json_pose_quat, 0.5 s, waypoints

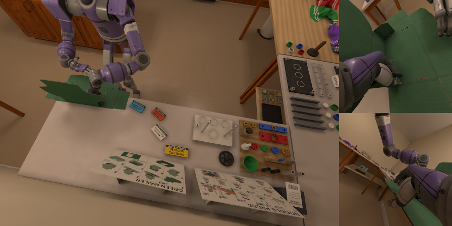R 337 -11 832, 18 69 -70, 17 68 71, 55, tips 14 12 124, 21 82 125, 4 82 125, -12 83 122. L 519 86 847, 0 25 -97, -33 91 24, 19, tips 14 -40 123, 21 -53 121, 5 -95 124, -12 -72 122. Base. Camera 987 593 1826, -42 -2 -91, -16 99 5
{"right": {"position": [0.337, -0.011, 0.832], "rotation": [0.051, 0.116, 0.916, 0.381], "gripper": 0.055, "thumb": [0.014, 0.012, 0.124], "index": [0.021, 0.082, 0.125], "middle": [0.004, 0.082, 0.125], "ring": [-0.012, 0.083, 0.122]}, "left": {"position": [0.519, 0.086, 0.847], "rotation": [0.021, -0.167, 0.978, 0.126], "gripper": 0.019, "thumb": [0.014, -0.040, 0.123], "index": [0.021, -0.053, 0.121], "middle": [0.005, -0.095, 0.124], "ring": [-0.012, -0.072, 0.122]}, "base": [0.000, 0.000, 0.000]}

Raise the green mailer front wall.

{"right": {"position": [0.371, -0.006, 0.869], "rotation": [0.050, 0.115, 0.917, 0.379]}, "left": {"position": [0.516, 0.092, 0.832], "rotation": [0.009, -0.167, 0.974, 0.150], "gripper": 0.004, "thumb": [0.018, -0.056, 0.117], "index": [0.020, -0.041, 0.114], "middle": [0.003, -0.096, 0.127]}}
